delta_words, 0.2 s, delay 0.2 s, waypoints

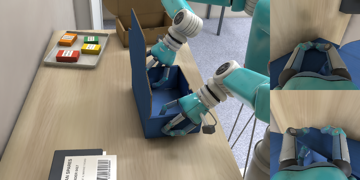R 40 528 763, -56 82 -10, 69 39 -61, 54, tips 0 -28 123, 28 0 122, 0 40 124, -29 0 122. L 86 540 532, -71 70 -9, -39 -50 -77, 11, tips 0 6 122, 6 0 122, 0 -19 120, -18 0 121. Base. Camera 573, 0 61 79, 100 0 0

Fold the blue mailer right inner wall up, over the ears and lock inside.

R right 2 down 3 away 2 tipnear 5 ccw 3 tipleft 7 close 34t500512496i485500496m500476494r515500495 L down 12 tipnear 2 ccw 1 tipleft 2 close 11t500485490i478500484m500517492r518500491 B500500500
